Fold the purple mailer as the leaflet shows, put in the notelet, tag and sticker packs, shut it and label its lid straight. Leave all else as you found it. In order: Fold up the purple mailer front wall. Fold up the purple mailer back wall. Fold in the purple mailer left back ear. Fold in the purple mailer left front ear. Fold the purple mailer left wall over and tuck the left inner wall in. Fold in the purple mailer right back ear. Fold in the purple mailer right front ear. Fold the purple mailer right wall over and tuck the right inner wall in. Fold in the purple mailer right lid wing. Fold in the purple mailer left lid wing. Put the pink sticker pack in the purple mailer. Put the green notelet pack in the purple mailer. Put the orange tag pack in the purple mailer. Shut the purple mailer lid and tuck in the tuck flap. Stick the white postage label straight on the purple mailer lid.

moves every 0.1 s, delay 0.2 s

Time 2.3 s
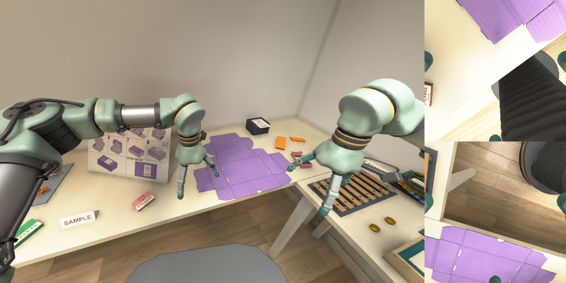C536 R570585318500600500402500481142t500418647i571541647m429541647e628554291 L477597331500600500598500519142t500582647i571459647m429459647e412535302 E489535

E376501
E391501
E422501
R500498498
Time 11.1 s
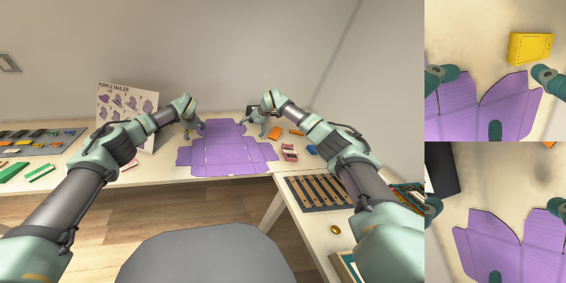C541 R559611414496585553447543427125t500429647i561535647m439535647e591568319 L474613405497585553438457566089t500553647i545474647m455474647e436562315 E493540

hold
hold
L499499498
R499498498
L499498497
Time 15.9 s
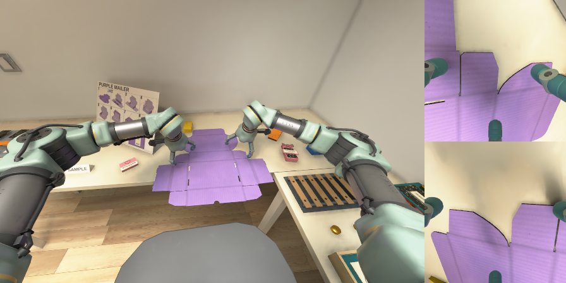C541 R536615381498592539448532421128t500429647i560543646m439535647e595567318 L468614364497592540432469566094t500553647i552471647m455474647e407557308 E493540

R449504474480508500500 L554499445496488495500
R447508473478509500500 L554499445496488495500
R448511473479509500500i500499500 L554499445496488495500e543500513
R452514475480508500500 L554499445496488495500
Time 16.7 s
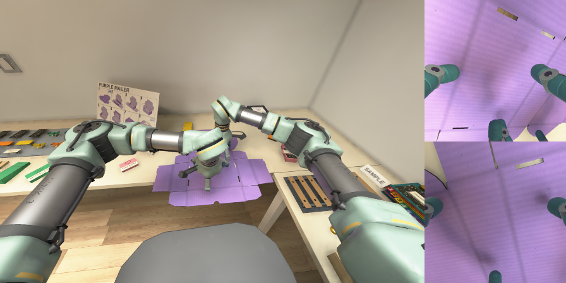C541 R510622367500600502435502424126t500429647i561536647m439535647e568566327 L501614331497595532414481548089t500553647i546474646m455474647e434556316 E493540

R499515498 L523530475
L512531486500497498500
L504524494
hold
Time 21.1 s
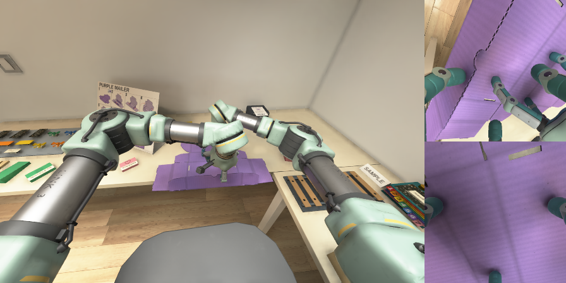C541 R508625368499600500435499424126t500429646i562536646m439535647e566569327 L510609338497593538410481540085t500553647i540476647m455474647e441550317 E493540

Li503499500
Li502499500
Li502500500
hold
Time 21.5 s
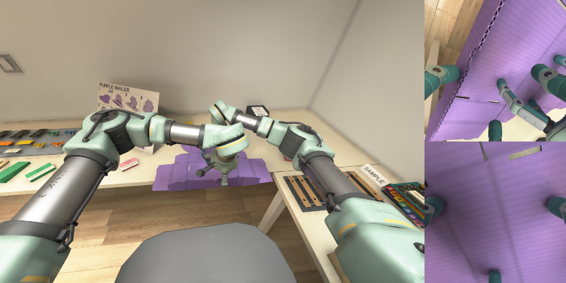C541 R508625368500600500435500424126t500429647i562536646m439535647e566569327 L510609337497593537410481541089t500553647i545473647m455474647e442550317 E493540

Ri494498502
hold
Rt500504500m500500501 Lt500499500i501500500m501501500
R499507499t500510499i490494500m509495500 L497497499t500496500m504502500
R500501500t500512499i489494500m510494500 L495494497499500499500
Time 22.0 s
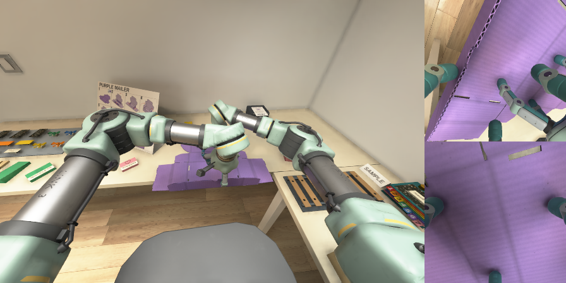C541 R508625368500600500435500424126t500429647i562536647m439535647e565569327 L510609337497593537410481541090t500553647i547473647m455474647e442550317 E493540

R502493502500500500500t500512500m511494500 L493490495t500496500m504502500
R506484504500500501500t500510501i488493501m512493501 L493488493t500496500i500499500m504502500
R516478507500501503500i489493501m512493501 L493487492499500499500t500499499i498501500m502501500
R527475508500502505500t500504500i489494500m511494500 L493486491499500498500t500488498i483509498m515509497
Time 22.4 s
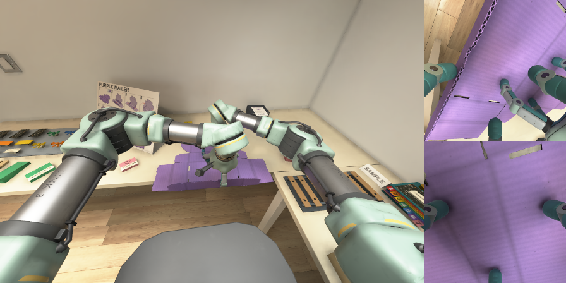C541 R508624368500600499434499424106t500439646i553531646m446531646e566568327 L509608336498593536410482541085t500549647i548472647m459476647e440549316 E493540

R537478509500503507500t500504500i491495500m509495500 L491486493497500498500t500475494i466520492m531518490
R543481511500503509500t500506500i496498500m504498500 L488487497495500498500t500464488i456526482m541524480
R546483513499503510500t500508500i497498500m503498500 L484492505491500499500t500509502i506497502m488493503
R547485514499503511500t500509500 L480497514486500500500
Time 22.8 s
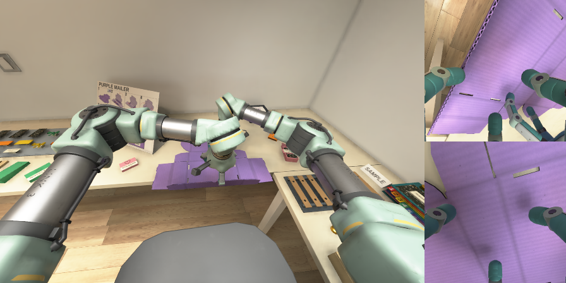C541 R516618370494600499433496426084t500445647i541524647m459524647e575565325 L507604333500594534410485541040t500530644i526485643m480488642e436547316 E493540

R547486514498503513500t500508499i486492497m515492497 L477502521482500500500m470483510
R546488513498502515500t500501500i499499500m501500500 L476506525480500500500t500509501
R543490513499502516500t500501500m498501500 L477511525481500499500i504498500
R540492512499501516500m494503501 L479518523482500499500
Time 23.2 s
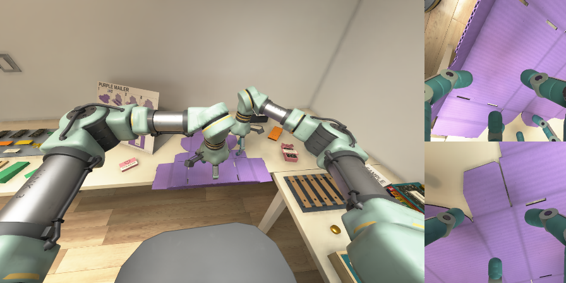C541 R531613375482598498432486428066t500455646i534520646m466520646e587565321 L501603337500598520410491543070t500544647i537479647m464479647e431548315 E493540

R535493511499502516500 L483528517487500500500
R529494511498502516500 L489536510492500500500
R521497510496504515500 L494541504496500500500
R512498509495506514500 L497541501
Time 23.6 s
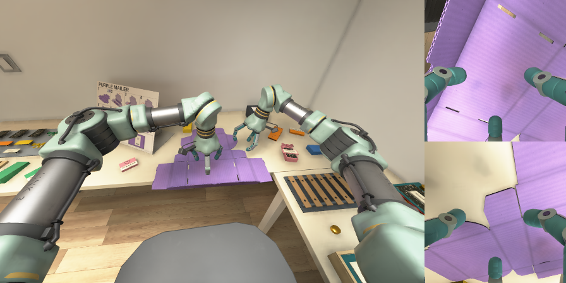C541 R542611379465594497434474429073t500455647i538522647m462522646e595567317 L495610344500600502410499544074t500545647i539478647m461478647e430553315 E493540

R504499508494509513500 L498536499
R498500507493510512500 L499529499
R493501506492511510500 L499519498505500500500
R489502505492511509500 L500510497510500501500
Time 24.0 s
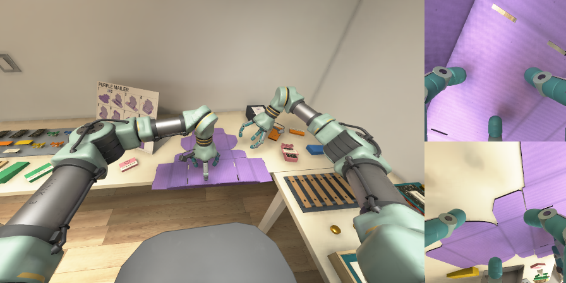C541 R546610382451587495435460436073t500455647i538522647m462522646e595568317 L494622345500600499410500544074t500545647i539478647m461478647e430561315 E493540

R486502505492512508500 L499505495516500502500
R485503506491512508500 L499505495519499502500
R485503506491512508500 L499505495520499502500i499499501
R486503505492511507500 L499505496520500502500m500498501
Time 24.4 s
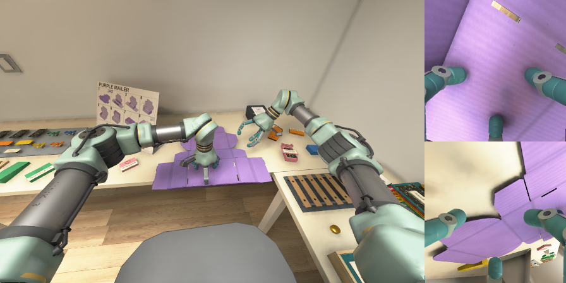C541 R543611384442581495432448448073t500455647i538522647m462522646e591571319 L494624345500600510410495543074t500545647i539478646m461478646e428561315 E493540

R489502503494509505500 L499505497515500502500i499498502
L499506498510500501500
hold
hold
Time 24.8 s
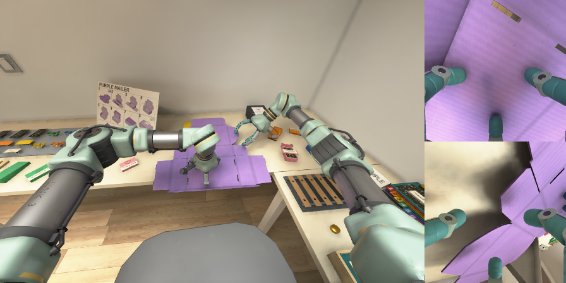C541 R539612386435576495431439460073t500455647i538522647m462522646e589573320 L494623344498596528410486542074t500545647i540478646m461478646e427561315 E493540

Lt500499500i499497502
Lm500497501
hold
hold
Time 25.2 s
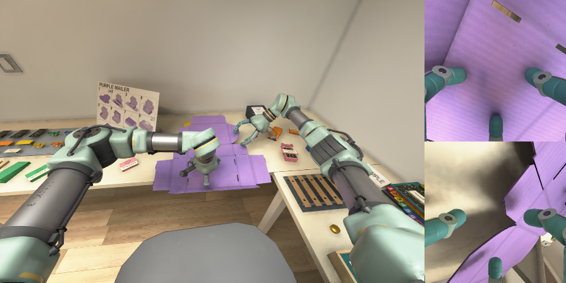C541 R539612387435576495431439461073t500455647i538522647m462522646e589573320 L494623344498595530410486542074t500545647i539479646m461479646e426561315 E493540

Li498496502
R499498499 L499507501m499496501
hold
hold
hold
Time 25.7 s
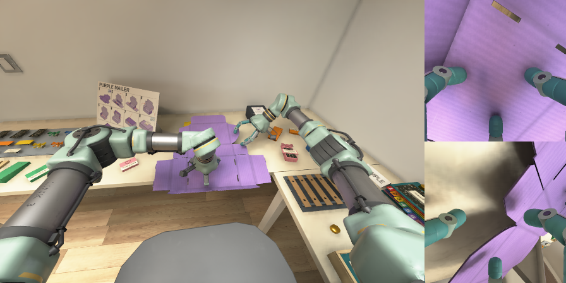C541 R539612387435576495431439461073t500455647i538522647m462522646e589573320 L494623344499595530410486542073t500545647i539478647m461478647e426561315 E493540

R490499499 Li498495501
R479500499
R467500499
R461500499500500501500 Lm499495501
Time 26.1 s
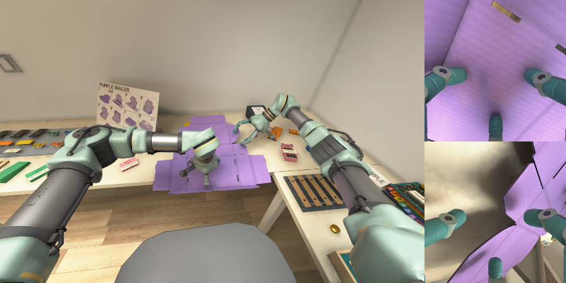C541 R537612387435576495431439462073t500455647i538522647m462522646e588573320 L494623344498595530410486542073t500545647i539478647m461478647e426561315 E493540

R461497495503497502500
R466494491506494503500e491512500 L499507501500499501500m499495500
R476490486510489505500 L499509502495499500500i498495501
R485487483513486506500 L499510504490499500500
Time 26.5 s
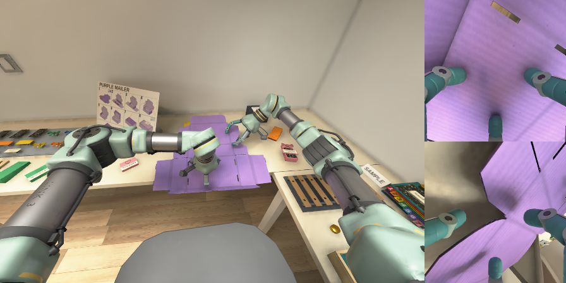C541 R525612386434575495433439459073t500455647i538522647m462522646e584576321 L494623344499596530410486542074t500544647i539478647m461478647e426561315 E493540

R492486481516483507500 L499511504485500500500
R495486479517482507500 L499513505482500499500
R496488478518482507500t500502500 L500513504481500498500
R498490478518482507500t500503500 L500514504481500498500t500501500m500496502
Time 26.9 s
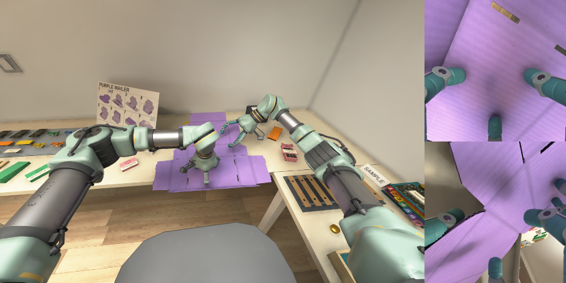C541 R521608381430571496445442440074t500453647i538522647m462522646e588579319 L494624345499599517410491543074t500544646i539477647m461477646e427561315 E493540

R499492478518482507500t500505500 L500513502486500499500m500497502
R500493478518482507500t500507500
R500495478519482507500t500508500
R500496478519482507500t500509500
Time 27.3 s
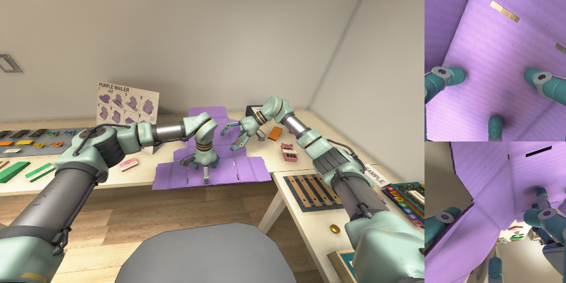C541 R522606374426567496461453421076t500450647i538522647m462522646e594583314 L494624346500600501410500543074t500545646i539476647m462478646e430562315 E493540

R499498478519482507500 Lm498495503
R498500478519482507500t500511499 Li498498501
R498502477519482507500
R498504476520482507500t500511499 Li498499501m497494502
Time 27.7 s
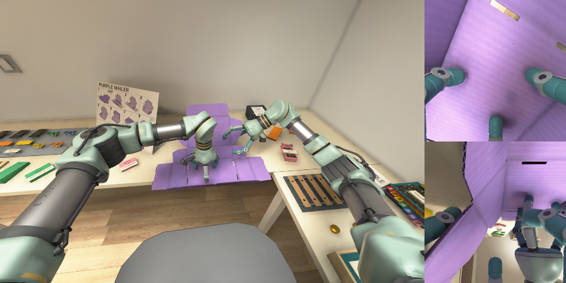C541 R523605368422563497479469407075t500452647i538522647m462522646e599586310 L494624346501600500410501543074t500545646i539476647m462479646e429562315 E493540

R500508475520483506500 Lm497493502
R501511475520484505500
R500516478517486504500 Li499500500m497493501
R499521482513489502500t500504499 Li499501501
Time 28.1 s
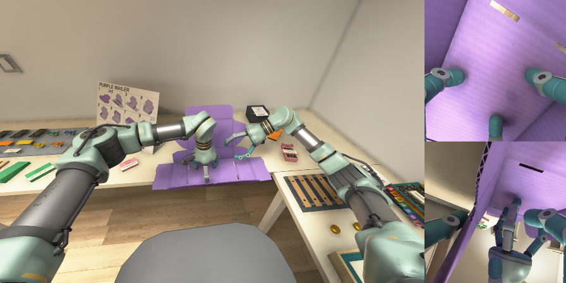C541 R523607362419558496497489401071t500458647i538522647m462522646e604590305 L494624346502600500410501543074t500545646i538475646m462479647e430562315 E493540

R497525489t500503499
R497528494 Li499502501
R497527497500499500500t500503500 Lm497492501
R498524498
